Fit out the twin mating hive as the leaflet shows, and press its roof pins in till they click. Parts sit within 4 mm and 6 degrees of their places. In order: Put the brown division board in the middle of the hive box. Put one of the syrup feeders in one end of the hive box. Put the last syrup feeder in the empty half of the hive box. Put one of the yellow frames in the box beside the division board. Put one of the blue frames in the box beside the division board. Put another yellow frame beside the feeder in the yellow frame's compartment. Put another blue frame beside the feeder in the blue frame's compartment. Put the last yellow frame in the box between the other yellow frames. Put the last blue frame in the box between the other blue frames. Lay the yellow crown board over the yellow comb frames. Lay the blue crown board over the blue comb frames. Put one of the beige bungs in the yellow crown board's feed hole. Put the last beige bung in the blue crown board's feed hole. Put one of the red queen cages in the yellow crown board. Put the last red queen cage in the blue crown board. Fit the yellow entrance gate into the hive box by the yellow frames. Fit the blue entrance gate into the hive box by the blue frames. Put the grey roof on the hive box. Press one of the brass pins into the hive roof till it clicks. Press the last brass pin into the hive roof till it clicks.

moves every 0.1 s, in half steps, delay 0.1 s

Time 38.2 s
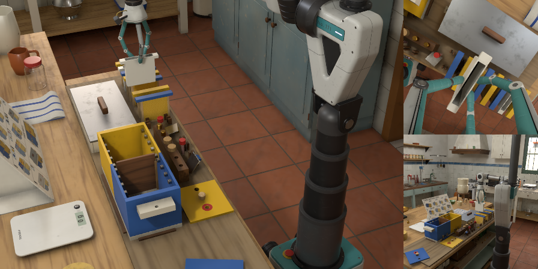C535 R437735709500600501464499593026t500479701i515510700m484509700e512672751

R468468346e405518419
R476474343e413514415
R482478341502500503500e415506409
R490482342
R497484341
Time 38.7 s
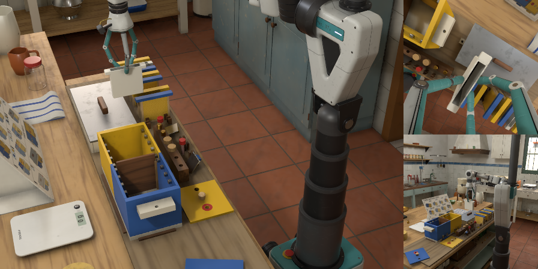C535 R430730676499600503465497593026t500479701i515510700m484509700e492675731

R504488341501500502500
R511496343
R516506352501500502500
R519512370
R519514403
